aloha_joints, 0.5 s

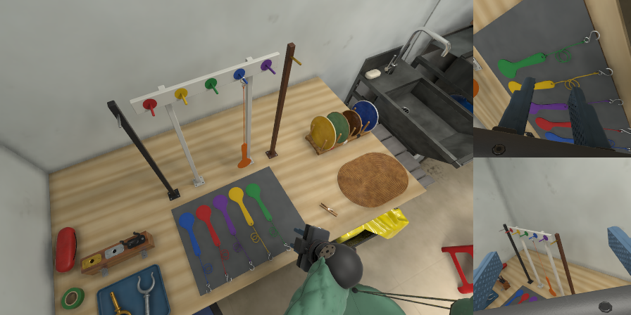R joints 29 76 64 139 92 -98 -141, 291 -501 762, 100 5 -7, 5 -100 -3, 110. L joints 84 27 -97 131 -128 76 -59, 568 -101 163, 40 -30 -87, -14 92 -38, 36. Torso joints 688. Camera 640 105 902, 25 -44 -86, -89 -45 -3
[1.474, 0.474, -1.685, 2.282, -2.238, 1.319, -1.026, 0.32, 0.507, 1.331, 1.119, 2.433, 1.611, -1.707, -2.462, 1.00, 0.688]

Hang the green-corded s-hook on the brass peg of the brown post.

[1.461, 0.469, -1.849, 2.277, -2.379, 1.233, -1.311, 0.32, 0.507, 1.332, 1.119, 2.432, 1.611, -1.706, -2.462, 1.00, 0.687]
